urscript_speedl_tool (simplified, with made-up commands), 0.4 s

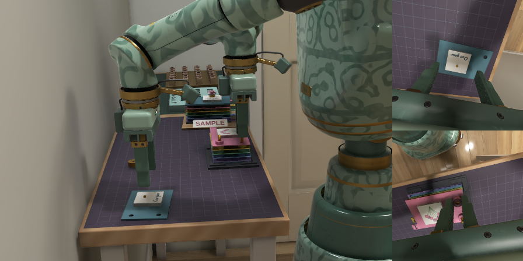R 79 331 1051, 0 100 -1, 4 -1 -100, 16. L -103 345 877, 0 100 0, -5 0 -100, 65. Base. Camera 406, -1 30 95, 100 5 0

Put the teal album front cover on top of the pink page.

right: speedl(in_tool([0.001, -0.002, 0.022, 0.00, 0.00, 0.00]), a=5)
right: rq_move(228)
left: speedl(in_tool([-0.001, 0.001, 0.034, 0.00, 0.00, 0.00]), a=5)
left: rq_move(103)
set_base([0.000, 0.000, 0.000])
